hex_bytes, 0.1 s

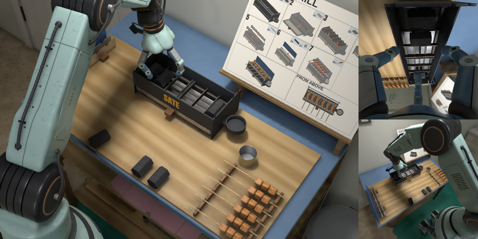R -34 1098 1014, 20 98 -9, 91 -15 38, 88, tips 0 -52 146, 50 32 146, -39 23 146. Base. Camera 1242, 0 80 60, 100 0 0

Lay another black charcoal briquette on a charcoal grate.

79472D7D6810809834715800800800822810803800800800800800800
